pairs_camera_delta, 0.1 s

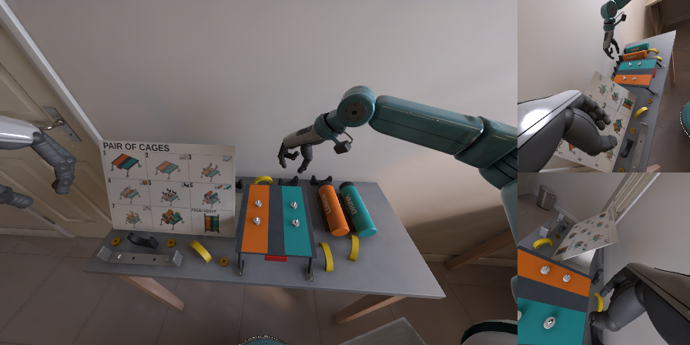R 100 -17 513, -1 74 68, -89 -31 33, 20, tips 15 23 124, 15 71 125, 6 43 74. L -312 27 247, -7 80 60, -56 46 -68, 22, tips 15 -29 124, 21 -65 125, 4 -65 126. Base. Head -15 43. Camera 1330, 0 -73 -68

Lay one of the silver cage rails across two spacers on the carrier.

R: position x=+0 y=+1 z=+1 rotation rx=+0.0 ry=+0.1 rz=-0.1 grip=+1 thumb thumb_x=+0 thumb_y=+0 thumb_z=-1 index index_x=-1 index_y=+1 index_z=+0 middle middle_x=+0 middle_y=+0 middle_z=+0 | L: position x=+12 y=+16 z=+19 rotation rx=-1.0 ry=+6.3 rz=+7.2 thumb thumb_x=+0 thumb_y=+0 thumb_z=+0 index index_x=+0 index_y=+0 index_z=+0 middle middle_x=+0 middle_y=+0 middle_z=+0 | base forward=+0 left=+0 turn_left=+0.0
